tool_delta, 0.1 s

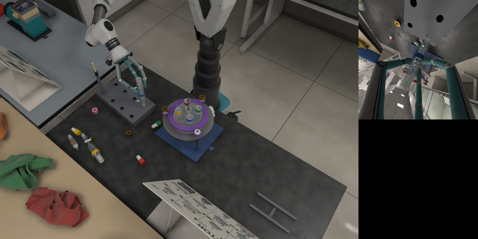R -196 971 845, 51 64 -57, 73 2 68, 29, tips 0 -27 201, 16 9 199, -15 11 200. Base. Camera 1130, -2 82 57, 100 2 0

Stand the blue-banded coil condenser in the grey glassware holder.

R511500509500500500485t500507499i499500500m507488496 B500500500
